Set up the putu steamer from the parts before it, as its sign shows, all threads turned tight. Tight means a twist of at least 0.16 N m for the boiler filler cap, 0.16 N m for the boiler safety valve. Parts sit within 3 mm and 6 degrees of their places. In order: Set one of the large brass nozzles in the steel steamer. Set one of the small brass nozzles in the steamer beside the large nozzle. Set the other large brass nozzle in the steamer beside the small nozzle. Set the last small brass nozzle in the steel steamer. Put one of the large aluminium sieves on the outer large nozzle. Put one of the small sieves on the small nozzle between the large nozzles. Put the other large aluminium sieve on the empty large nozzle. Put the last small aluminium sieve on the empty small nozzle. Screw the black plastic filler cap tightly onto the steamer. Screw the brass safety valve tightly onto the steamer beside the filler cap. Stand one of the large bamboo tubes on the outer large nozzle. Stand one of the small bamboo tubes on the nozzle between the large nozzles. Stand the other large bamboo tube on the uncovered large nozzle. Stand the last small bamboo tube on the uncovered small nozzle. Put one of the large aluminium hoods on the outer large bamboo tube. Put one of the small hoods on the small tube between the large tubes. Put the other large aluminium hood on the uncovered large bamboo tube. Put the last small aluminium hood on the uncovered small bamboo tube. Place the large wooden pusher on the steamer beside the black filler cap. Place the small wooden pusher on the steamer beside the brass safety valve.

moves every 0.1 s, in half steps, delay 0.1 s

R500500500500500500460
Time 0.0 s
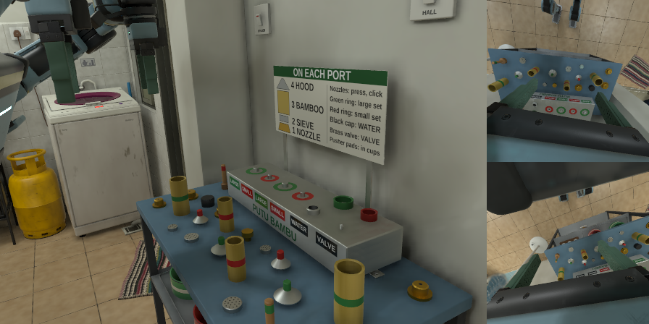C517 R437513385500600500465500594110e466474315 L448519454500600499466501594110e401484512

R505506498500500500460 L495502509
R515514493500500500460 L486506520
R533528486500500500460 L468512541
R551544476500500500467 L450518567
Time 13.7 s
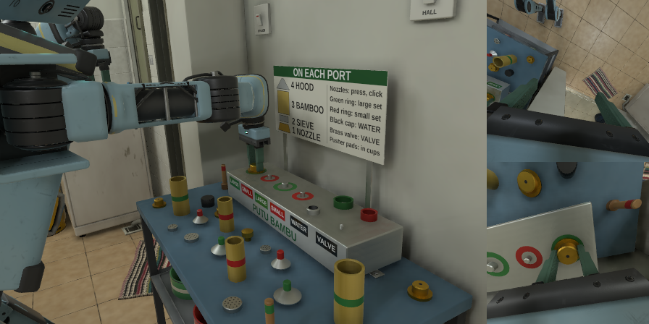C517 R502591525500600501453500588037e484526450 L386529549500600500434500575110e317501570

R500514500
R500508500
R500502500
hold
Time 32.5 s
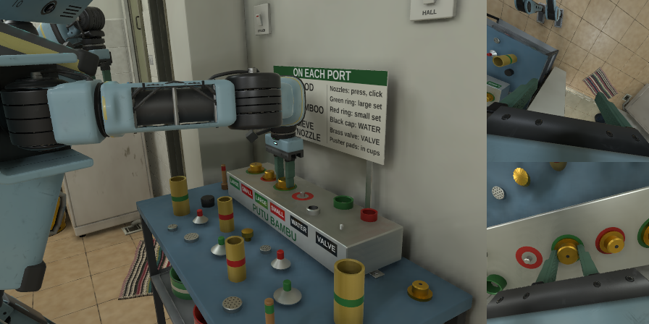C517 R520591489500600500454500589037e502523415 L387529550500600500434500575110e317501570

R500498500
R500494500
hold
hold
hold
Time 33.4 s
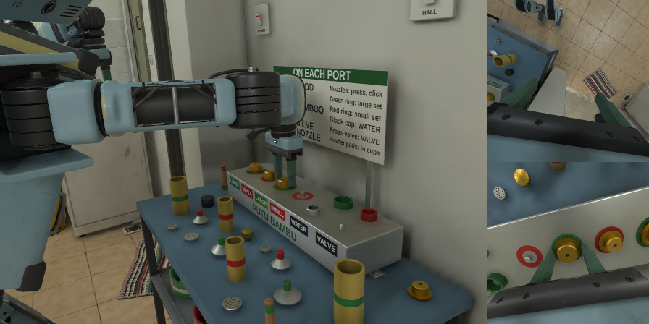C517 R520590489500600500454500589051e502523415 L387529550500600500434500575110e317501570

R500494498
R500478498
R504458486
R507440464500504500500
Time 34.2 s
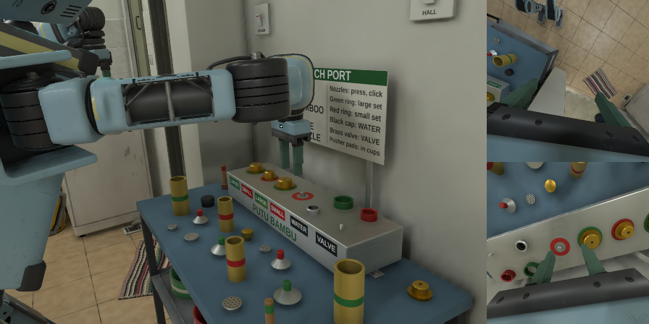C517 R525577469500600500463500593043e504516394 L387529550500600500434500575110e317501570

R535512379500516502500
R541514383500518502500
R549514385500518500500
R557514388498518500500
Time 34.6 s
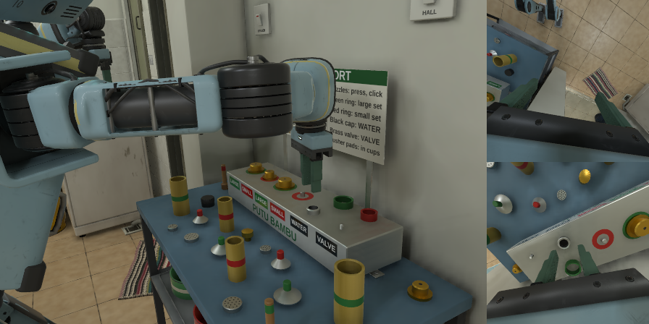C517 R534579443500600500476500597039e501517373 L387529550500600500434500575110e317501570

R565514394498518500500
R571514400500518500500
R580514404500516500500e491498478
R586516408500516500500
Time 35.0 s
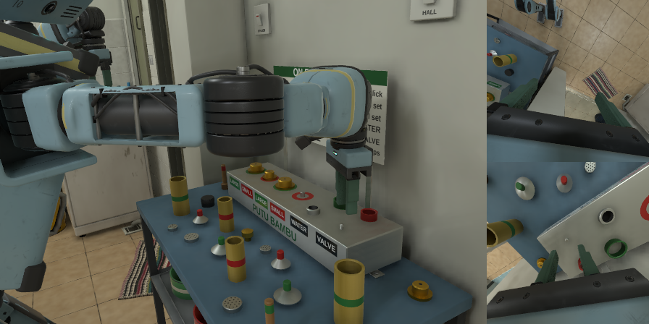C517 R549582421500600500489500599039e498519364 L387529550500600500434500575110e317501570

R588520414500518500500
R584534416498518500500
R574552428498514498500
R557572447498510498500
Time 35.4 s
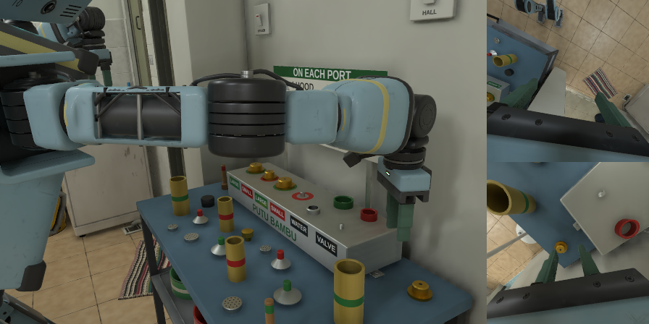C517 R567590404499600500501500600039e499522369 L387529550500600500434500575110e317501570

R533572469500506498500
R516556488
R504532498
R500514502
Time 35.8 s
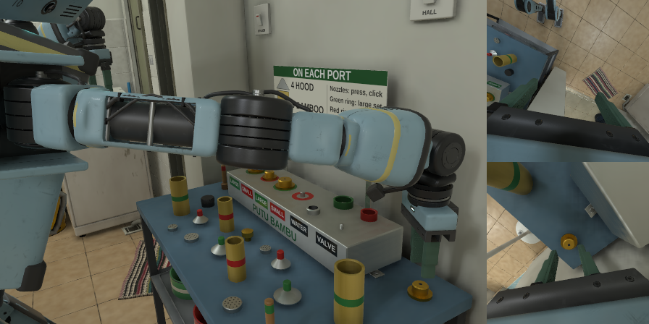C517 R572601399500600500504500600039e501528375 L387529550500600500434500575110e317501570

R500504502500502500500
hold
hold
hold
R500520502
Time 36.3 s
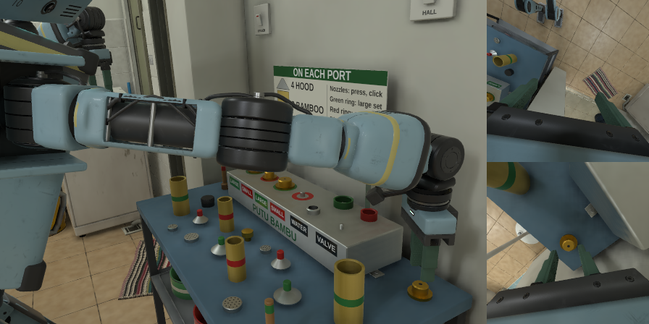C517 R572602399500600500504500600039e501528375 L387529550500600500434500575110e317501570

R502538504
R502544504
R502536502
R500526498
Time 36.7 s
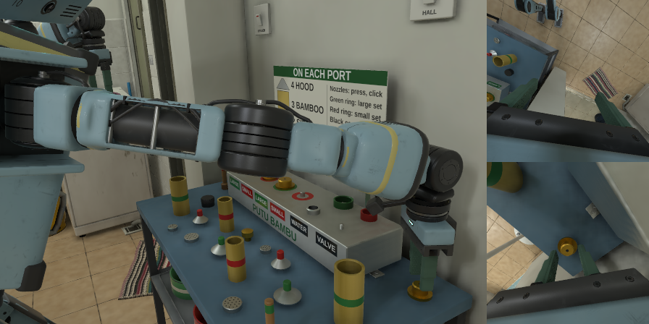C517 R572609400500600500504500600039e501532379 L387529550500600500434500575110e317501570

R500516500
R500508500
hold
hold
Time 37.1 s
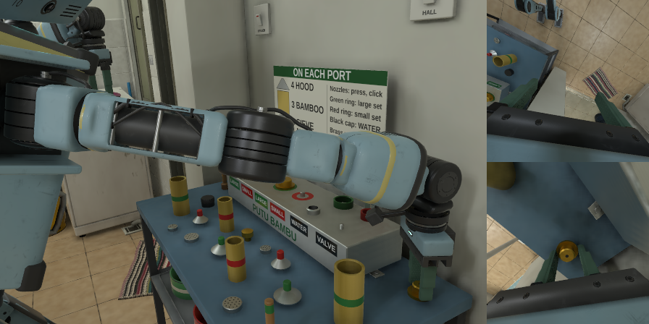C517 R572612400500600500504500600039e501534380 L387529550500600500434500575110e317501570

R500500500500498500461
hold
hold
hold
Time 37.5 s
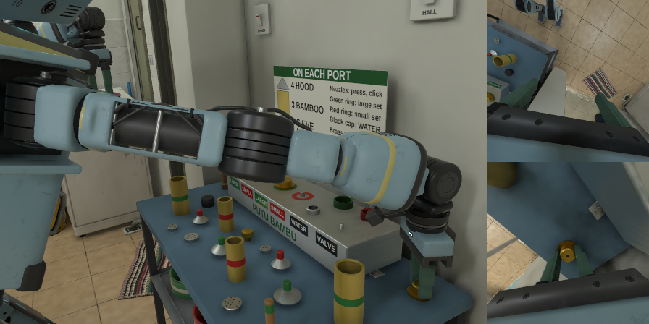C517 R572612400500600500504500600027e501534380 L387529550500600500434500575110e317501570

hold
hold
R500484500
R498464500
R492434504
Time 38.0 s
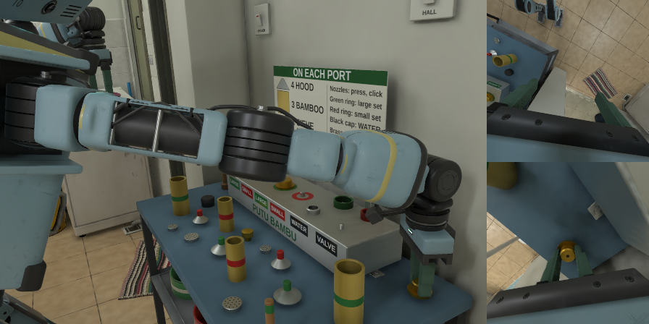C517 R572609400500600500504500600027e501532378 L387529550500600500434500575110e317501570

R482410514500496500500
R465400531500492500500
R445410547500488502500
R426434562500484502500e485468456
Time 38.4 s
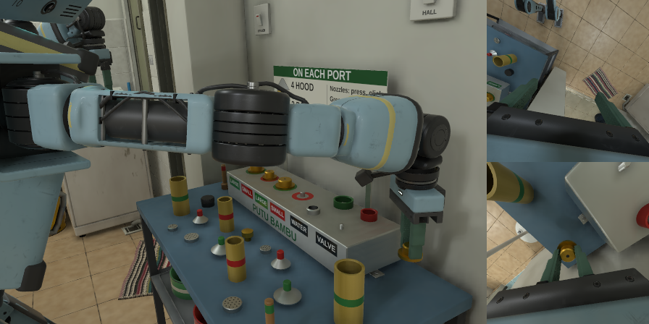C517 R565590406500600500498500600027e499522367 L387529550500600500434500575110e317501570

R414458574500480502500e489478470
R410476582500478500500e494484484
R414484590500478500500
R423490600500478502500
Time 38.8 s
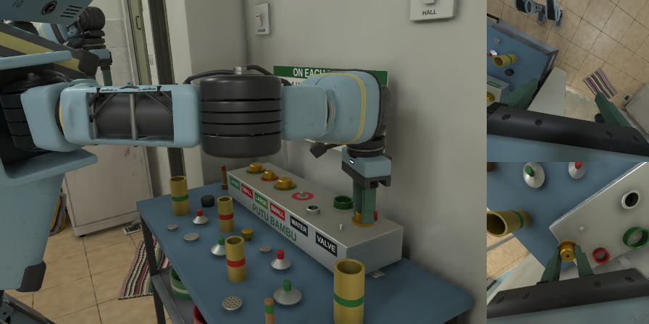C517 R546583423501600500483500599027e497518363 L387529550500600500434500575110e317501570

R433492608500478502500
R447490613500478502500
R459488619500478502500
R467490621500480500500e520488594
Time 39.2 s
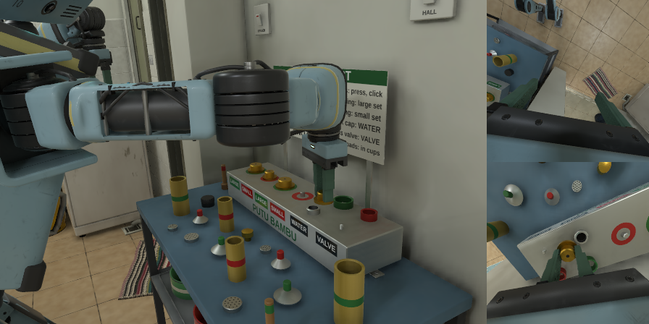C517 R534581447500600499467501594027e502518377 L387529550500600500434500575110e317501570

R473494621502480500500
R481500605502482500500
R484512582500484500500
R491520548
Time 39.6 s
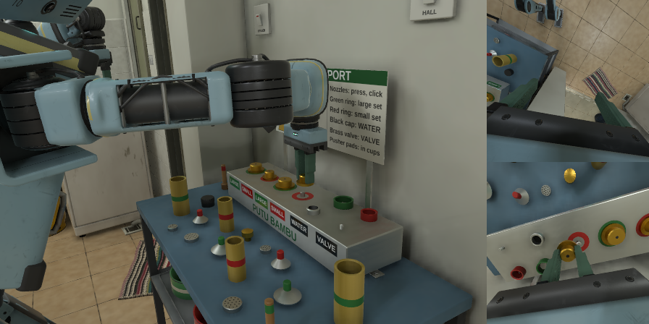C517 R530581467500600500456500590027e504517393 L387530550500600500434500575110e317501570

R496526518
R500518500
hold
hold
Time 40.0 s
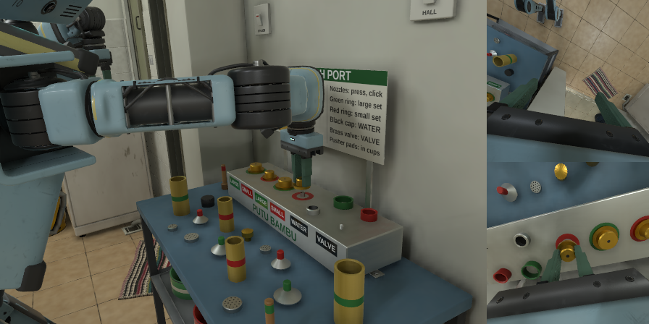C517 R529585471500600500454500589027e504519399 L387529550500600500434500575110e317501570

hold
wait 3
R502510500
R502520502
R500524500
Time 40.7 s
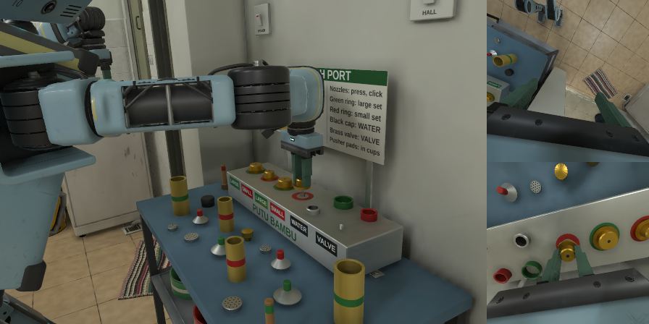C517 R529586471500600500454500589027e504520399 L387529550500600500434500575110e317501570

R500522500
R500522500
R500522500
R500528500
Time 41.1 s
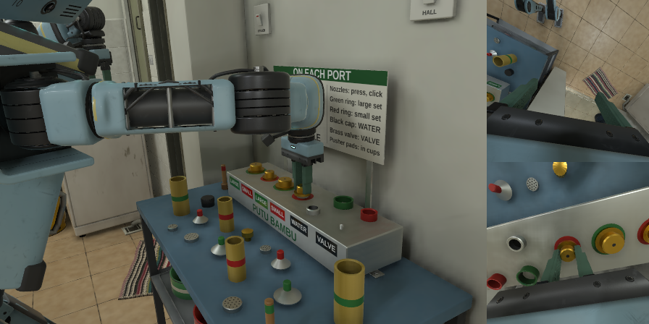C517 R529590471500600500454500589027e504522400 L386529550500600500434500575110e317501570

R500536500
R500540500
R500544500
R500542500
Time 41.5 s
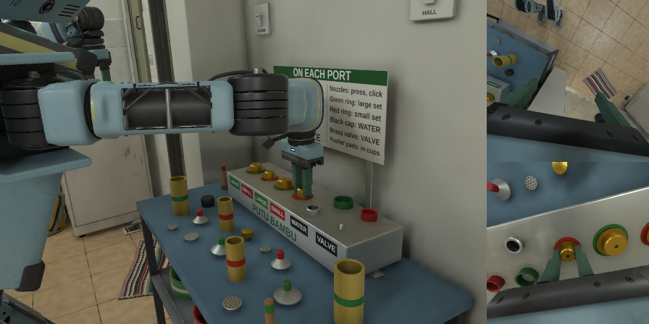C517 R529591471500600500454500589027e504523400 L386529550500600500434500575110e317501570

hold
R500540500
R500536500
R500526500
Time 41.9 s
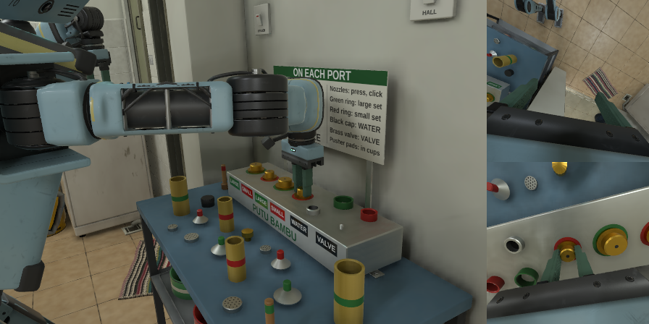C517 R529591471500600501454500589027e504523400 L386529550500600500434500575110e317501570

R500516500
R500508500
R500504500
R500502500
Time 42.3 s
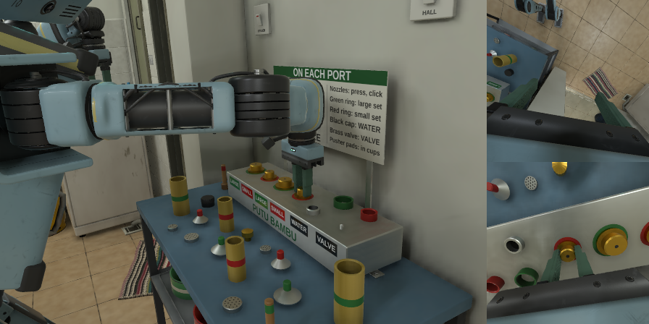C517 R529591471500600500454500589027e504523399 L387529550500600500434500575110e317501570

hold
hold
R500498500
R500496500
R500494500
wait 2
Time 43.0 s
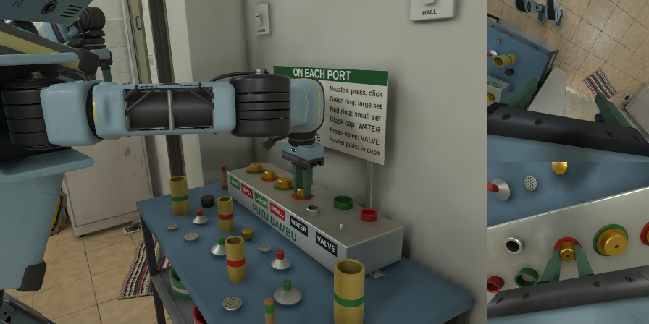C517 R529591471500600500454500589027e504523399 L387529550500600500434500575110e317501570

R500494500500498500514
hold
R498496500498500500500
hold
R498494500
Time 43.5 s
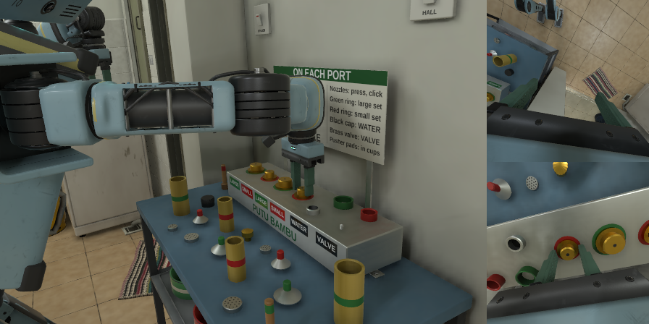C517 R529590472500600500453500588041e504522399 L387529550500600500434500575110e317501570

R498478498
R476464497
R438456494e501474474
R404464488500500500512e499474462
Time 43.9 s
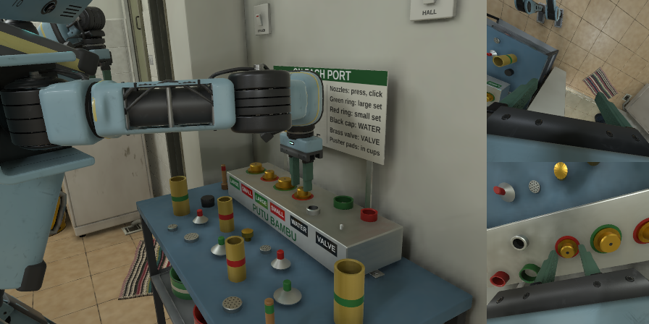C517 R525585471500600500453500589041e504519396 L387529550500600500434500575110e317501570

R382482485e499486466
R372496485e499494476
R368510483e500500488
R370510485500500500500
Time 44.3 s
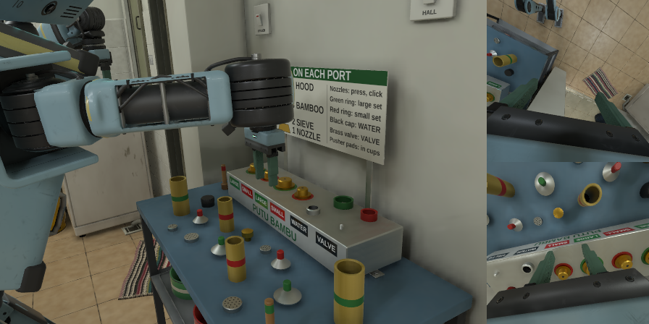C517 R503581468500600500453500588053e504517391 L387530550500600500434500575110e317501570

R366514485
R370526485
R378542485
R398566489e501530544
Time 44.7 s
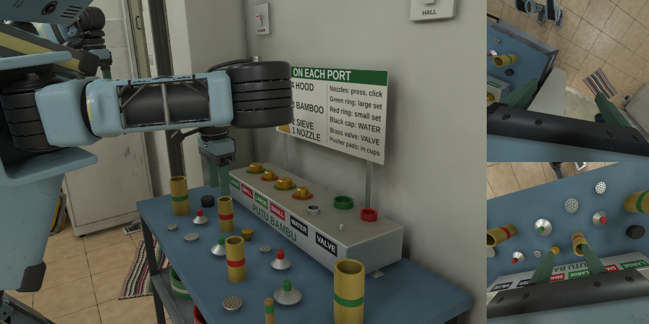C517 R472585464501600500453500588053e504520396 L387529550500600500434500575110e317501570

R428588492
R458588495
R482566496
R498536498
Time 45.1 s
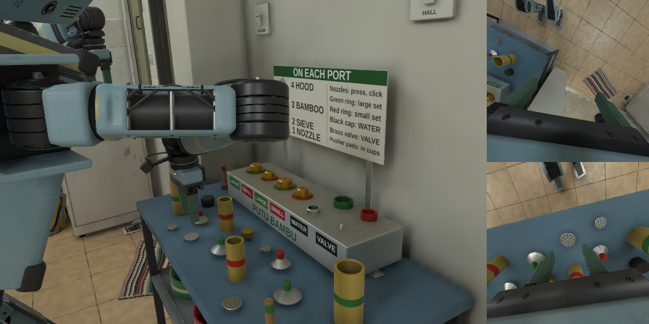C517 R458602462500600499453501588053e503529403 L387529550500600500434500575110e317501570

R500514500
R500504500
hold
hold
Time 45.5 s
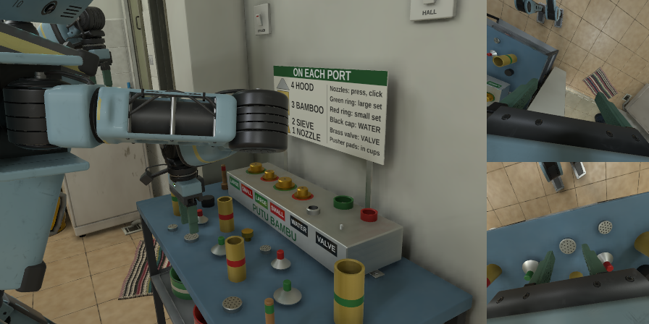C517 R458605462500600500453500588053e503530403 L387529550500600500434500575110e317501570

hold
R502514500
R502530500
R500534498
R498528498
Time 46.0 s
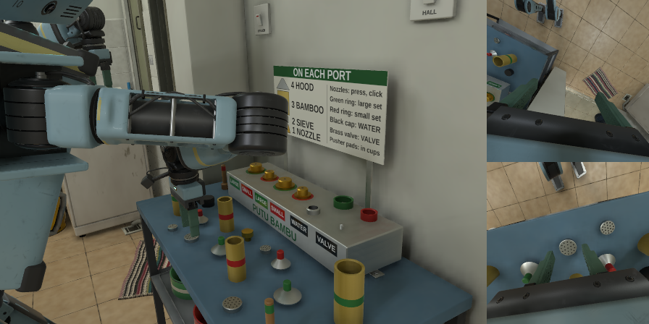C517 R458609462500600500453500589053e503533403 L387529550500600500434500575110e317501570

R500520500
R500512500
R500506500
hold
